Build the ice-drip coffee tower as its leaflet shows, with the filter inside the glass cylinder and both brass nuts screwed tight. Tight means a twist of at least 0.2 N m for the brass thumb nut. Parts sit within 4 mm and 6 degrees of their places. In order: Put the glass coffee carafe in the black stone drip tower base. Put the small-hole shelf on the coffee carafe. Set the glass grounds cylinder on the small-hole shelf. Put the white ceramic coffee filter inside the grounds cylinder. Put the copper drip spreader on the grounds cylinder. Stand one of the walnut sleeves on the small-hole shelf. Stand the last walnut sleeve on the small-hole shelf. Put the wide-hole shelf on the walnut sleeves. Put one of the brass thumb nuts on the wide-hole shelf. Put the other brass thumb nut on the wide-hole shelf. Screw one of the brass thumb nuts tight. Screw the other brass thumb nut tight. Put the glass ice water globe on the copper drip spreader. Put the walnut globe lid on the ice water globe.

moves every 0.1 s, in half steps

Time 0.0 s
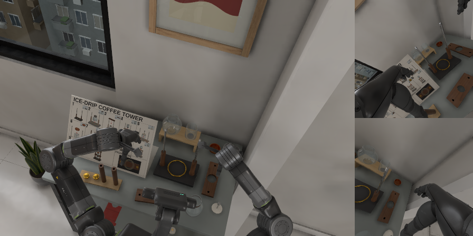C550 R566758411500600500542500591096t515488623i521606624m504606625r487607622l472604602e606755349 L472753414500600500458500409096t515512623i521394624m504394625r487393622l472396602e403755403

R502498498 L502498498
R499494496 L501494496
R499484494e499486492 L499486494e500490498
R499472492502500500500e498470484 L499474492502500500500e497478494
R499460492e497454476 L499462490e497468492
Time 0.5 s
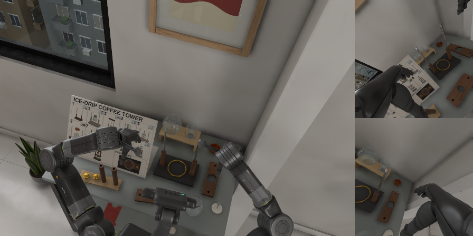C550 R566756411500600500542500591096t515488623i521606624m504606625r487607622l472604602e605752347 L472752414500600499458499409096t515512623i521394624m504394625r487393622l472396602e403753402

R499456492502500500500e495448474 L499456492502500500500e499462492
R499450496e491442475 L499448496e501458494
R501440496e487436475 L500440498e503450492
R499438496e485434478 L501438496502500500500e505450491
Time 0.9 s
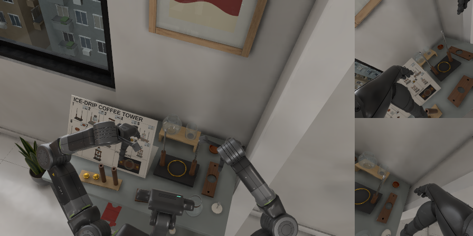C550 R565746410501600501542499591096t515488623i521606624m504606625r487607622l472604602e603741342 L472741413500600500458501409096t515512623i521394624m504394625r487393622l472396602e403744400

R499450496e488446481 L501450496e503458492
R500460498502500500500e492456485 L502460498e499466494
R502458498e492452483 L502458498e497460490
R502450498e490446481 L501450496e496454488
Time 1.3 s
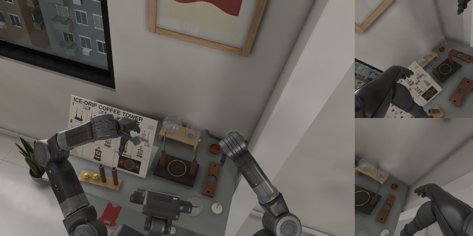C550 R565737410501600501542499591096t515488623i521606624m504606625r487607622l472604602e601731339 L472733413501600501458501409096t515512623i521394624m504394625r487393622l472396602e403737399

R501450496e488444481 L499450496e496452488
R502450498e488444483 L502448498e499452490
R502450500e486442482 L502448500e498450488
R502454498e488446483 L502452498e501454490
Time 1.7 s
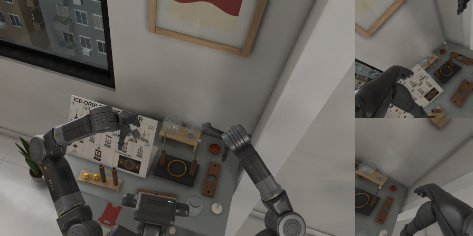C550 R565727410501600501542499591096t515488623i521606624m504606625r487607622l472604602e599720335 L472723413501600501458501409096t515512623i521394624m504394625r487393622l472396602e403727396

R502458498e488452487 L500456498e499460490
R502460498e491456489 L502460498e499462492
R502454498500500500500e488450487 L502454498e499458490
R502458498e488452487 L502456498e499458492
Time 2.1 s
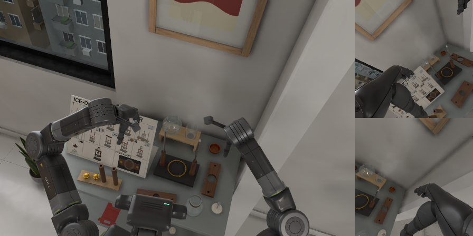C550 R565720410501600501542499591096t515488623i521606624m504606625r487607622l472604602e597711332 L472715413500600501458501409096t515512623i521394624m504394625r487393622l472396602e403719395

R502456498e489452489 L502456498500500500500e501458492
R502456498e489452489 L502456498e501458492
R502456498e489452491 L502456500e501460494
R502456498e489452491 L502454498e501458494
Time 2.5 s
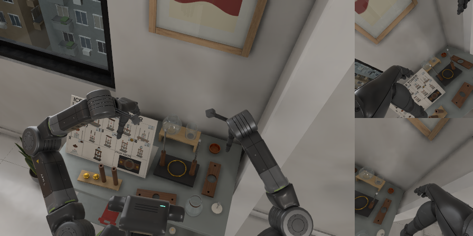C550 R565712410501600501542499591096t515488623i521606624m504606625r487607622l472604602e595702330 L472707413500600501458501409096t515512623i521394624m504394625r487393622l472396602e403711393

R502454498e489450491 L502452498e503456494
R502454498500500500500e489450491 L502452498500500500500e503458494
R502458498e489454493 L502458498e503460496
R502458500e491456495 L502458498e503462496
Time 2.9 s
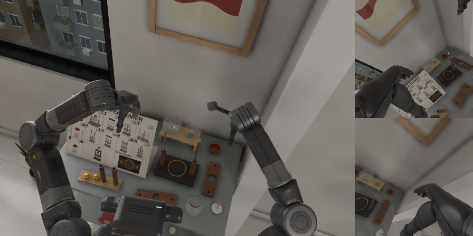C550 R565705410501600501542499591096t515488623i521606624m504606625r487607622l472604602e593692329 L472700414500600501458501409096t515512623i521394624m504394625r487393622l472396602e404704392

R502456500e491452493 L502454500e503458496
R502452498e491448493 L502452500e506456497
R502454498e491448493 L502452498e506458497
R502454498e491452495 L502454498e506460499
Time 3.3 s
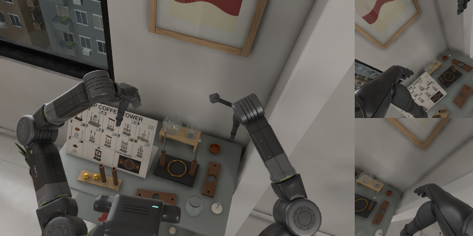C550 R566696411501600501542499591096t515488623i521606624m504606625r487607622l472604602e592683327 L472691414500600500458500409096t515512623i521394624m504394625r487393622l472396602e404696391

R502458498e492454497 L502454498500500500500e506462499
R502458498e494456497 L502458500e508464501
R502464498500500500500e496458497 L502464498e506468501
R502470498e499462496 L502472498e504474501
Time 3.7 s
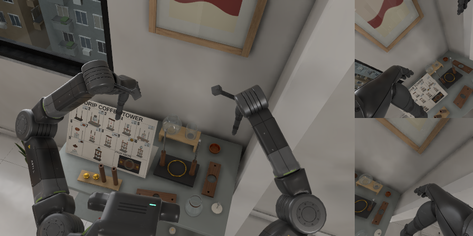C550 R566689411501600500542499591096t515488623i521606624m504606625r487607622l472604602e591675326 L472684414500600500458500409096t515512623i521394624m504394625r487393622l472396602e405689391

R502482498e500472498 L502480498500500500500e506484503
Le509496505
hold
R502496498500500502500
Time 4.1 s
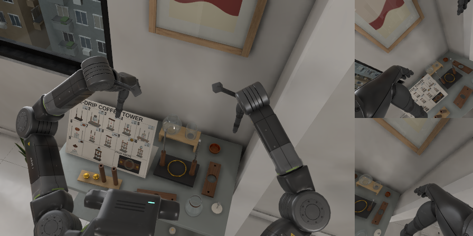C550 R566687411501600500542500591096t515488623i521606624m504606625r487607622l472604602e591671326 L472682415500600500458500409096t515512623i521394624m504394625r487393622l472396602e406688392

hold
hold
hold
B503503506
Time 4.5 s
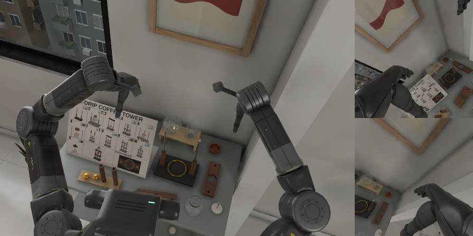C550 R566687411500600500542500591096t515488623i521606624m504606625r487607622l472604602e591671326 L472681414500600500458500409096t515512623i521394624m504394625r487393622l472396602e406688392

B512512520
B522524539
L493502511498500500500 B530535554
B534540562
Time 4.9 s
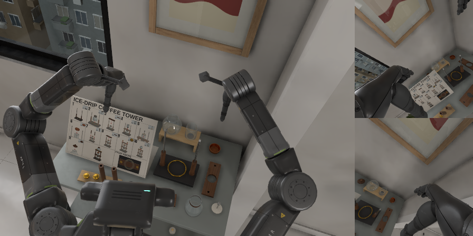C550 R555686422499600501535499594096t515488623i521606624m504606625r487607622l472604602e582671346 L462680419500600501464501407096t515512623i521394624m504394625r487393622l472396602e392688394

R488500510498500498500 L490504510 B534540561
R498496496 B529533552
B520522536
B510510517
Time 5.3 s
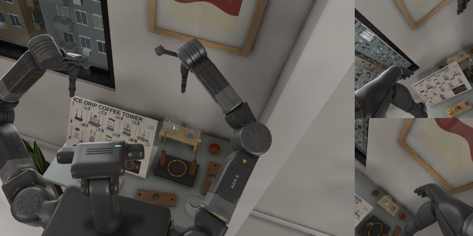C550 R519687455501600499519501598096t515488623i521606624m504606625r487607622l472604602e566671375 L427682435501600499481499402096t515512623i521394624m504394625r487393622l472396602e371687395

hold
hold
hold
hold
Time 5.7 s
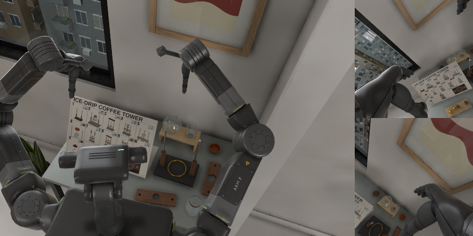C550 R521686452500600500518500598096t515488623i521606624m504606625r487607622l472604602e565671376 L430681432499600500481500402096t515512623i521394624m504394625r487393622l472396602e370687395

hold
hold
hold
hold
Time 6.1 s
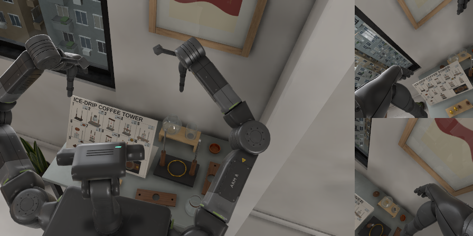C550 R519687454500600500518500598096t515488623i521606624m504606625r487607622l472604602e565671377 L428682434500600499481499402096t515512623i521394624m504394625r487393622l472396602e370688395

hold
hold
hold
E491508
